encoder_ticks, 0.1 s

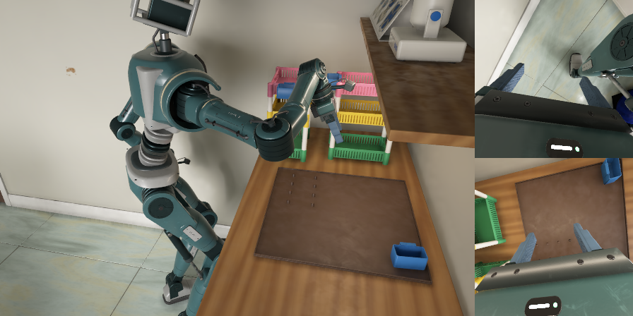R joints 83 71 -66 117 -111 100 73, 457 -372 1056, 37 -25 -89, -54 -84 2, 75. L joints -41 1 21 84 -147 40 -50, 76 338 497, 19 -6 -98, -19 -98 3, 110. Torso joints 390. Base. Camera -188 -1216 1554, 30 81 -50, 93 -36 -2
2989,2854,1293,3384,785,3190,2877,75,1579,2065,2286,3005,381,2504,1482,110,390,0,0,2048

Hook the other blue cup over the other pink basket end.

2964,2864,1280,3353,742,3200,2956,73,1579,2064,2286,3005,380,2504,1483,110,390,0,0,2048
